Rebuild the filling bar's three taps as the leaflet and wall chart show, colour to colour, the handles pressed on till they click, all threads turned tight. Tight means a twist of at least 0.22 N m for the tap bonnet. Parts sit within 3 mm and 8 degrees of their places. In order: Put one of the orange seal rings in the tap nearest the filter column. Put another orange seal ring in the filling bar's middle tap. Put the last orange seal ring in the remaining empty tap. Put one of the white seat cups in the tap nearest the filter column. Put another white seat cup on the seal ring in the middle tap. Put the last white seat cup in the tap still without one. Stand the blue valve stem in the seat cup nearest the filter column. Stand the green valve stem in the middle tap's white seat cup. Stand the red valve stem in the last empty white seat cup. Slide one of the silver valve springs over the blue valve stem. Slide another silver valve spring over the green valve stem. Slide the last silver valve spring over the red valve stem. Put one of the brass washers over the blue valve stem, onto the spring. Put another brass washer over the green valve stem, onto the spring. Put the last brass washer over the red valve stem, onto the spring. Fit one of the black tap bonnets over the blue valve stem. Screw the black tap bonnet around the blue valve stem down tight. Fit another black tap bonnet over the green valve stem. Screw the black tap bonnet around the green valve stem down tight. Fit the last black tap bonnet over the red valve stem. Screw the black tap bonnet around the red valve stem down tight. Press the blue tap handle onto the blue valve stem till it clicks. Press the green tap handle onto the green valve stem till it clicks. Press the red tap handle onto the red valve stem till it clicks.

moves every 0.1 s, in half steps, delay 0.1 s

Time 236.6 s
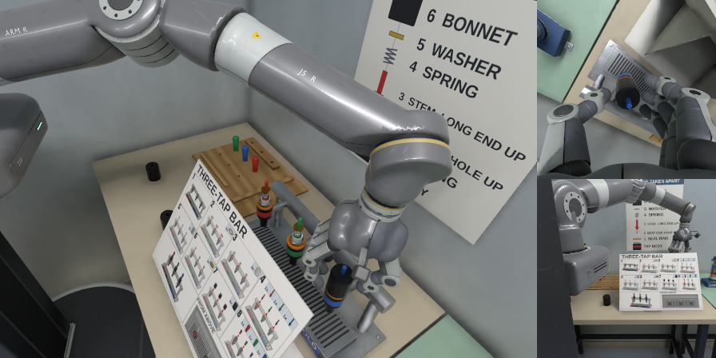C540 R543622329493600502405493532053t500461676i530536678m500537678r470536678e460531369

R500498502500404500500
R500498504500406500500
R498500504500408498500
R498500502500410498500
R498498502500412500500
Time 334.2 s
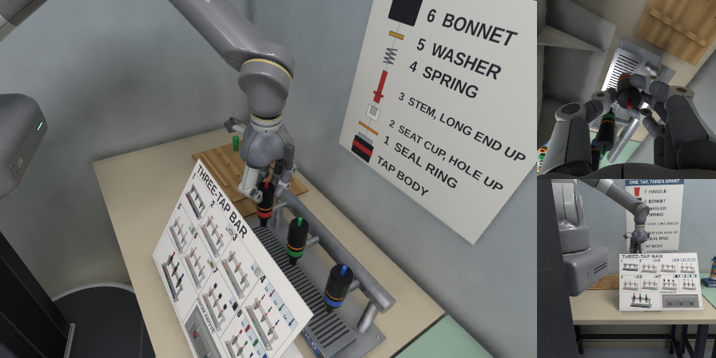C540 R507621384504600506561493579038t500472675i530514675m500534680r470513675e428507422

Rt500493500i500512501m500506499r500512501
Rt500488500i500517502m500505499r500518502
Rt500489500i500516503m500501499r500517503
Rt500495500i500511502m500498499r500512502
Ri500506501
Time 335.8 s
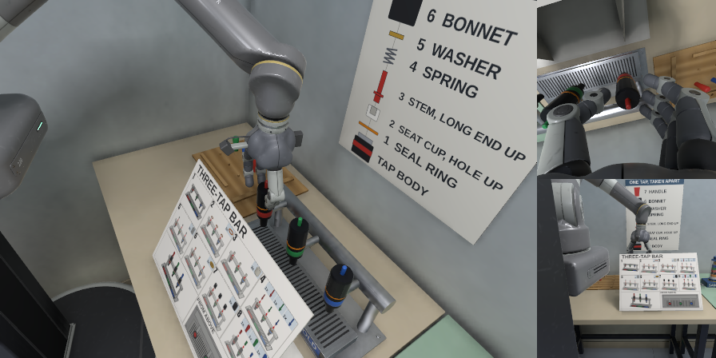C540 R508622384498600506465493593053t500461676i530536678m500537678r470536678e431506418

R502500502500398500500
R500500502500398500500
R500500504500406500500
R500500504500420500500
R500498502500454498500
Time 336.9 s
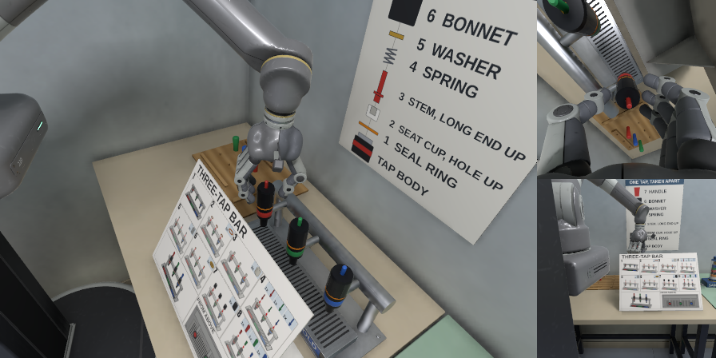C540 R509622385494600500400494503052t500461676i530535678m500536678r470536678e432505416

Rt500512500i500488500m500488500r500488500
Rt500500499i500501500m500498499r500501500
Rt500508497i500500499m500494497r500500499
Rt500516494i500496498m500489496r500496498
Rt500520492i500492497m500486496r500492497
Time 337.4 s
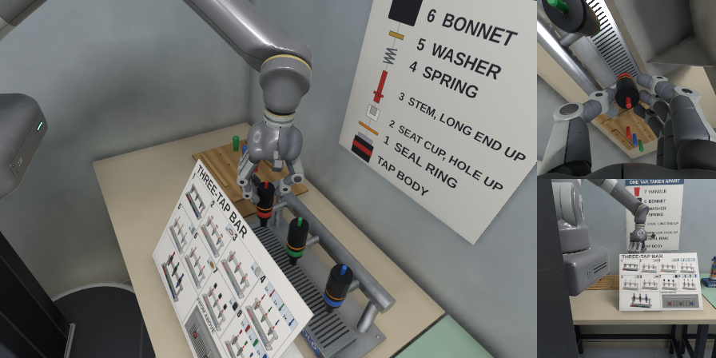C540 R509621385494600500400493503037t500470676i530526678m500530679r470526678e432505416

R500500500500504500500
R498498498500528500500t500520493i500493498m500482495r500493498
R496498498500556500500i500496499m500481495r500496499
R496498496500578500500
R493498492500590500500m500480495r500499500
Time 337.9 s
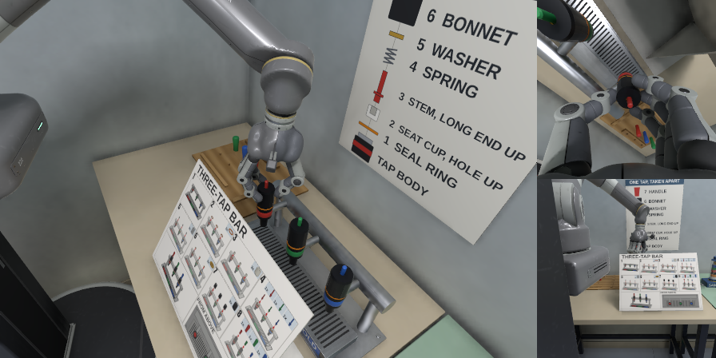C540 R509622386494600502403494524035t500473674i530516675m500531679r470516675e432506416

R494498494500596500500
R492500497500598502500
R492500499500596500500
R490500499500596502500
R490500501500598502500
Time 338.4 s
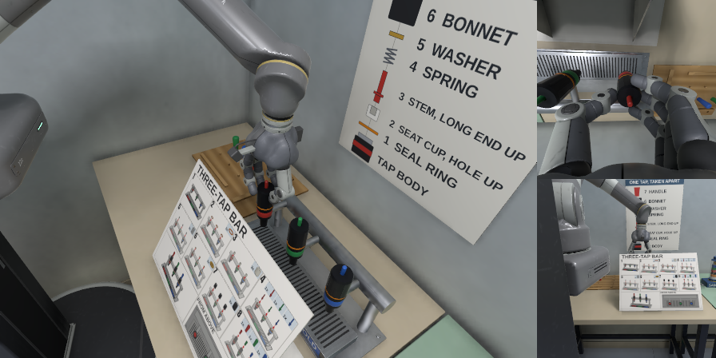C540 R509622384498600506457494590035t500474674i530515674m500532679r470515674e432506418

R496500502500596500500
R494502504500588500500i500498500m500477493r500498500
R494500504500576500500
R492500507500546502500
R498500504500518500500
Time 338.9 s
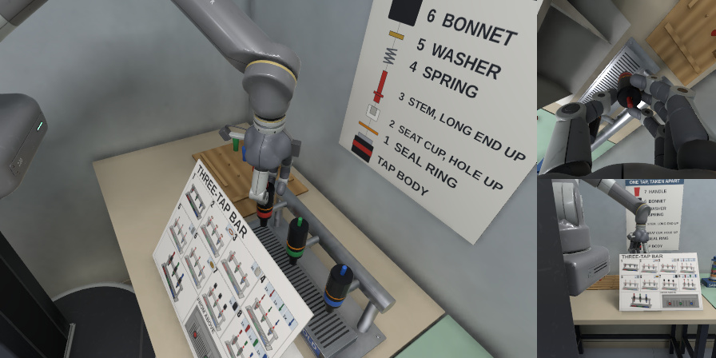C540 R508621384503600506537493593035t500474674i530514674m500532679r470514674e429506421

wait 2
Rt500514496m500483495
Rt500505499m500494499
Rt500499500i500501500m500501500r500501500
Rt500498500i500503500m500502500r500503500
Rt500497499i500504500m500503499r500504500
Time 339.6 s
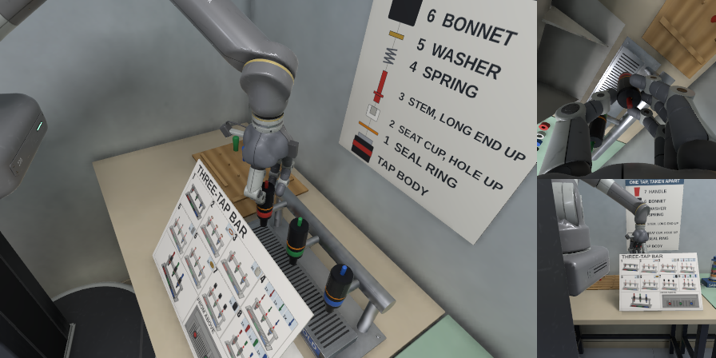C540 R508621384503600506544493590038t500473675i530514674m500534680r470514674e429506422

Rt500497499i500505500m500504499r500505500
Rt500489500i500517502m500507499r500517502
Rt500487501i500517503m500503500r500517503
Rt500491501i500515503m500499500r500515503
Rt500497501i500508502
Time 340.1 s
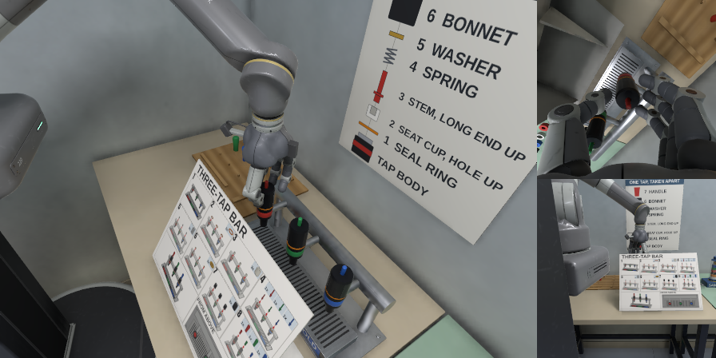C540 R508622385503600506544493590054t500462675i530530677m500539679r470530677e428506422

Rt500501501r500504501
hold
Rt500501500i500501500m500500499
Rr500501500
Ri500501500
R500498500
R500484500
R500466500
R500452500
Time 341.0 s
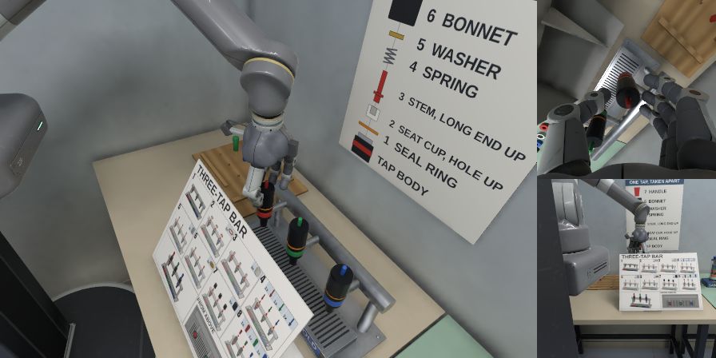C540 R508620384503600506544493589052t500461676i530536678m500537678r470536678e428506421

R500446504
R497448518
R494454532
R494468534
R496480524
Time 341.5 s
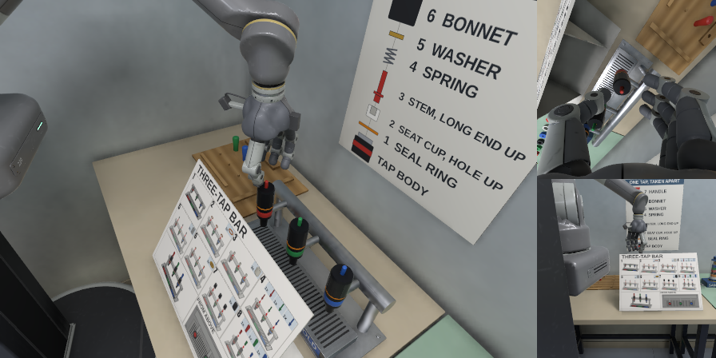C540 R507606388503600506544493589052t500461676i530536678m500537678r470536678e422499421

R499492512
hold
hold
hold
Rt500497501i500505501m500502501r500505501
Rt500484505i500521503m500515504r500521503
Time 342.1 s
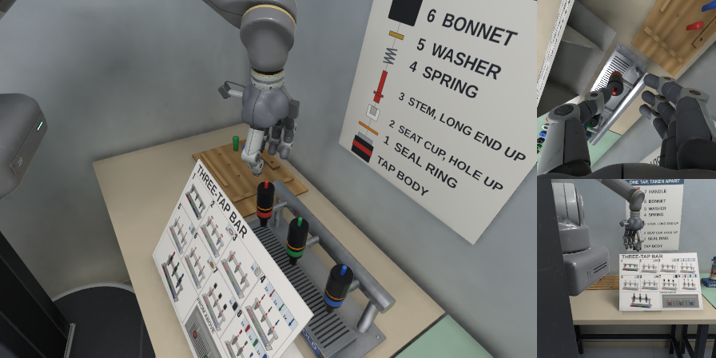C540 R507604392503600506544493589053t500461676i530536678m500537678r470536678e420497422

Rt500465505i500555498m500533504r500551500
Rt500453500i500572485m500546500r500568488
Rt500461496i500563477m500534497r500558482
Ri500529486m500523496r500534483
Ri500513491m500510497r500516489
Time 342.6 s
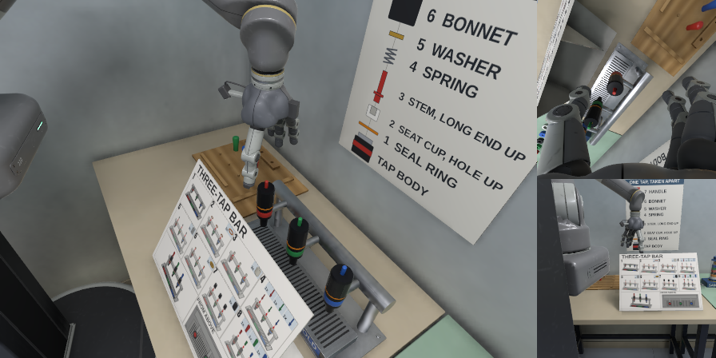C540 R507604392503600506544493589138t500419680i530607669m500580681r470604672e420497422

Rt500494498i500508494r500512490
hold
R497502510500496500500t500506499i500505496m500492500
R494504528500490500500t500512500m500488500
R490512553498480500500m500489500e484510525
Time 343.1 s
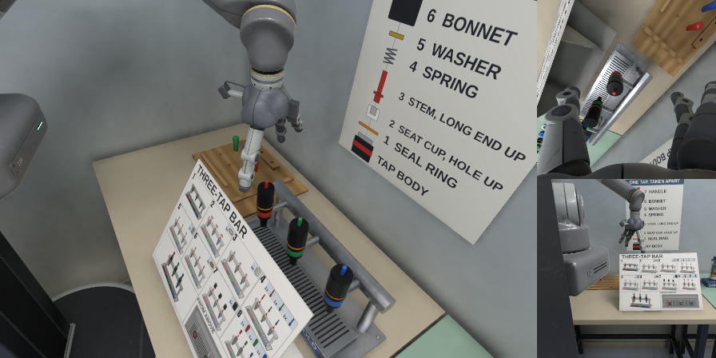C540 R506604393503600506543493590152t500409676i530624657m500588678r470624657e419497422

R487526577498468500500t500509499m500489499
R484536593498456500500t500507499m500489499
R485538597498448500500t500507500m500489500
R484540595498442498500t500507500m500488500
R483542595498438498500t500507499m500487500
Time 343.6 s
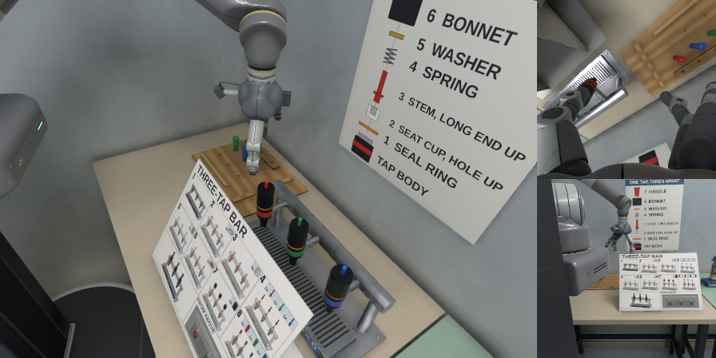C540 R503611414501600505510495599121t500424676i530625657m500568678r470624657e414501430

R484542593500436500500t500508499m500488500
R486542589500436500500t500508499m500488500
R486542587500436500500t500509500m500488500
R484542587500436500500t500509500m500488500
R486542589500436500500t500510500m500488500
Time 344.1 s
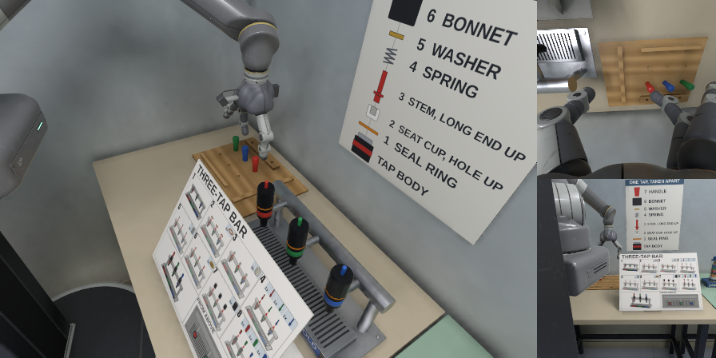C540 R498623439498600503450497586092t500435676i530625657m500550678r470624657e412509438

R486546589500436502500t500510500m500488500
R484550591502438502500t500510500m500488500
R484554593502442502500t500510500m500489500
R486554587502448500500t500512500m500495500
R487554579502456500500t500512500m500496500
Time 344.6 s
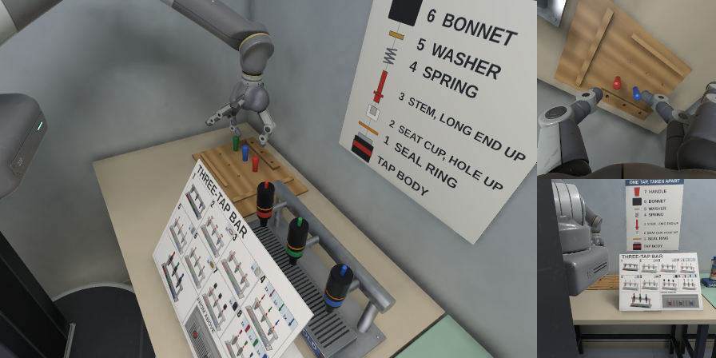C540 R494637465495600501409495542061t500448676i530625657m500533678r470624657e413521444

R488548561504468500500t500512500
R492540537504480500500t500512500
R497524516502492500500t500502500m500497500
R500510506502498500500t500507498i500497503m500486496r500497503
Rt500505500i500499500m500501500r500501500
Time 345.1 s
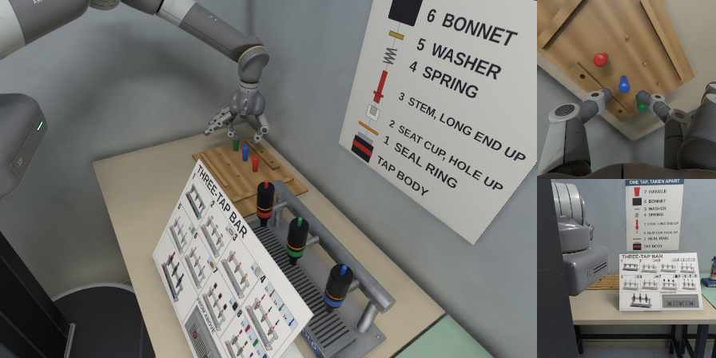C540 R492649479494600500401494515042t500463676i530625657m500528678r470624657e415532448

Ri500500499m500504501
Rt500500501i500502498m500506502r500501499
Rt500502501m500503501
Rt500501500
hold
hold
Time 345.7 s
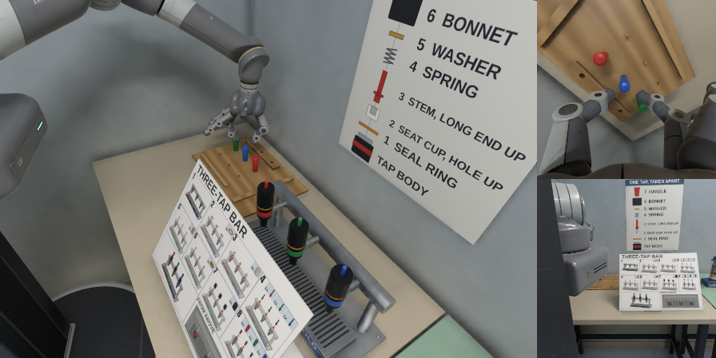C540 R492649480494600501401494515037t500468676i530625656m500528678r470624657e415532448

R500516500
R502534500
R502546498498500500500
R500544500
R498534500
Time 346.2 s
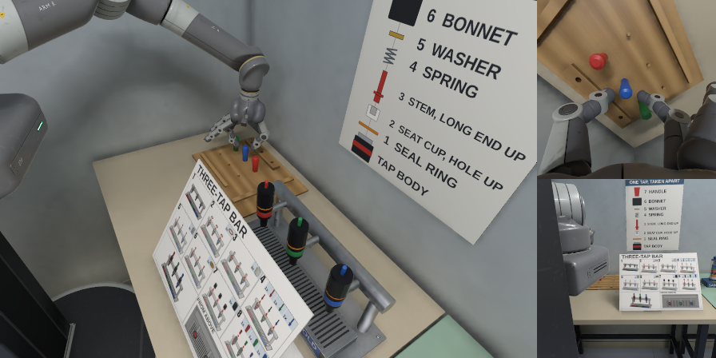C540 R492657479494600500401494515037t500469676i530625656m500528678r470625657e416537448

R500520500
hold
R500502500
R500500500
Rt500504500m500495500
Rt500512500m500488500
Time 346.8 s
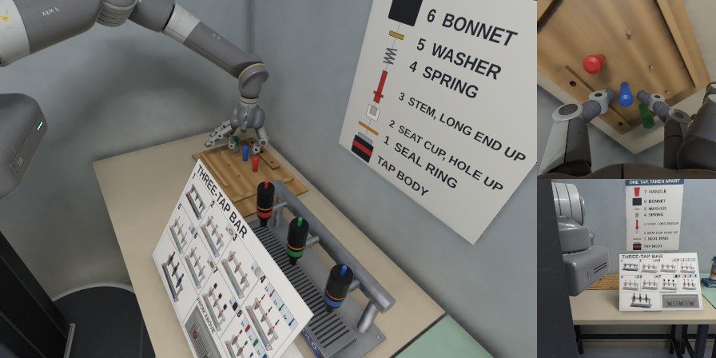C540 R492661480494600500401494515037t500469676i530625656m500528678r470625657e417541448

Rm500488500
Rt500510500m500494500
Rt500501500m500498499
Rt500504498i500497503m500490496r500498502
Rt500508496i500493506m500481492r500493506
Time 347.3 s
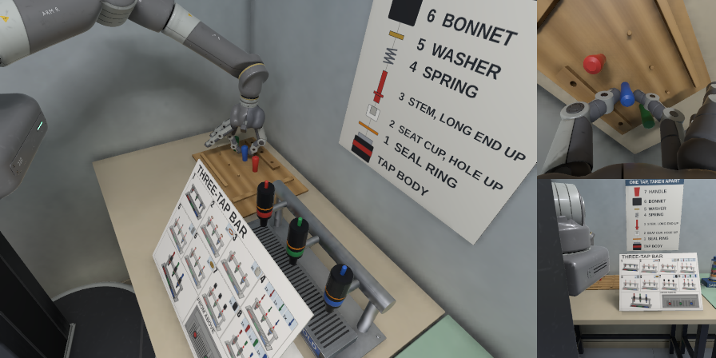C540 R492661480494600500401494515020t500477676i530625656m500520679r470625657e417541448

Rt500513495i500493506m500478491r500493506
Rt500513495i500492506r500492506
Rt500513495i500492506r500492506
Ri500492506r500492506
Ri500492505r500492505
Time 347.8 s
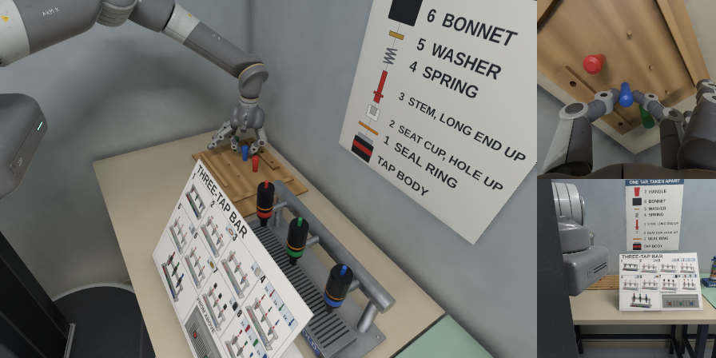C540 R492661480494600500401494515017t500478676i530614665m500518678r470614665e417541448

Ri500492505r500492505
R500496500i500492505r500492505
R500482500i500492505r500492505
R500466498i500492504r500492505
R503446490500494500500
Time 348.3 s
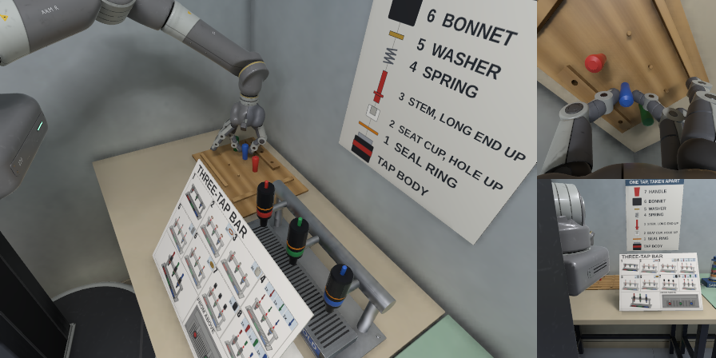C540 R492658480494600500401495515017t500478676i530602673m500518678r470602673e417540448

R507430479500488500500i500496502r500497501
R513420461500484500500i500496502
R520420440500480500500
R525426426500476500500r500497501
R527434420500472500500
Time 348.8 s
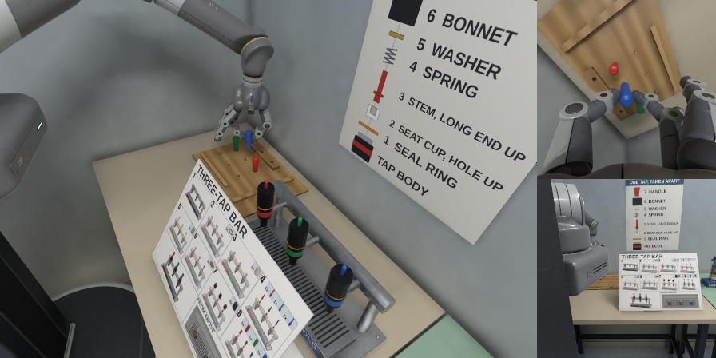C540 R496638469496600500400496500017t500478676i530595676m500518678r470597675e415525445

R528440416500470500500
R530444412500470500500
R530448410500470500500
R530452408498468500500
R530456408498466500500
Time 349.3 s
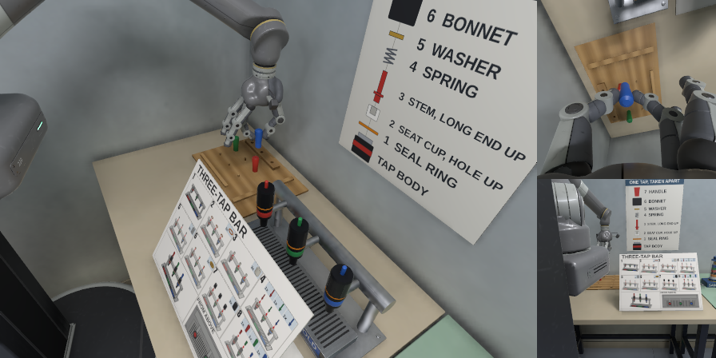C540 R503622445496600499404496471017t500478676i530595676m500518678r470595676e418511435

R532458408500464498500
R533462403500464498500
R533462403498462500500
R531466404498462500500
R531468404500464500500
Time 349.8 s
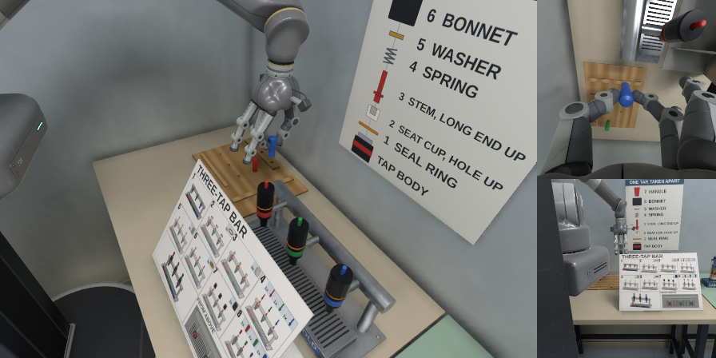C540 R513611418498600498421497439017t500478676i530595676m500518678r470595676e423502424

R531468404500464500500
R533468401498462498500
R533472401498462498500
R533474403498464500500
R533476401498466500500
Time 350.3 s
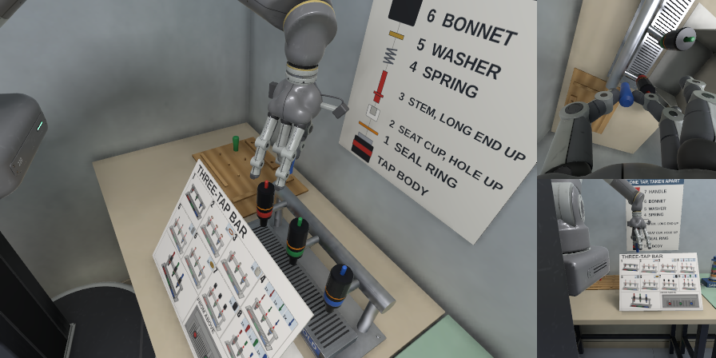C540 R522603391499600496448497415017t500478676i530595676m500518678r470595676e430498410

R533478399500466500500
R533478399500466500500
R533480399498468500500
R533484399498470500500
R533488399498472498500
